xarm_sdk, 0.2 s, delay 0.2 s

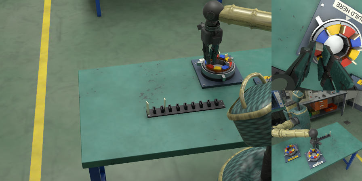R 751 -389 118, 2 0 -100, -27 -96 0, 16. Base. Camera -492 737 1234, 68 -40 -61, -54 -84 -6
arm.set_servo_cartesian([750.6, -389.2, 118.4, -179.8, -1.2, -15.4])
arm.set_gripper_position(123)
base.move(0.0, 0.0, 0.0)

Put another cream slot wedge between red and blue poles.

arm.set_servo_cartesian([750.1, -389.1, 90.8, -179.7, -0.9, -15.4])
arm.set_gripper_position(0)
